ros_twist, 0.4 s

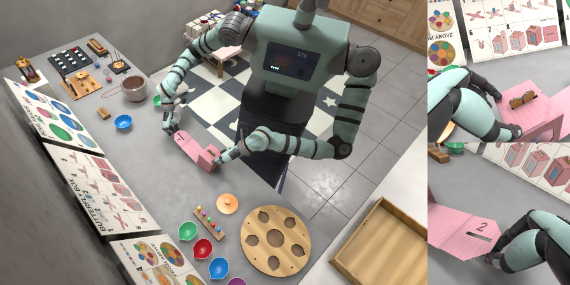R 340 -364 57, -5 50 -87, 96 -22 -18, 0, tips 12 32 104, 16 40 105, 5 37 58. L 417 -135 109, -20 -59 -78, -95 31 0, 29, tips 13 -10 105, 13 -67 105, 5 -37 63. Base. Camera 963 53 992, -55 -21 -81, -37 93 2

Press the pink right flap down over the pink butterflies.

right_twist: {linear: {x: 0.022, y: 0.065, z: 0.110}, angular: {x: 0.00, y: 0.00, z: 0.00}}
right_gripper: {position: 0.000}
right_thumb: {thumb_x: 0.000, thumb_y: -0.003, thumb_z: 0.000}
right_index: {index_x: 0.000, index_y: 0.000, index_z: 0.000}
right_middle: {middle_x: 0.000, middle_y: 0.000, middle_z: 0.000}
left_twist: {linear: {x: -0.009, y: -0.029, z: 0.001}, angular: {x: 0.27, y: -0.09, z: 0.00}}
left_gripper: {position: 0.013}
left_thumb: {thumb_x: -0.002, thumb_y: 0.000, thumb_z: -0.001}
left_index: {index_x: 0.000, index_y: -0.003, index_z: 0.000}
left_middle: {middle_x: 0.000, middle_y: 0.000, middle_z: 0.000}
cmd_vel: {linear: {x: 0.000, y: 0.000}, angular: {z: 0.000}}
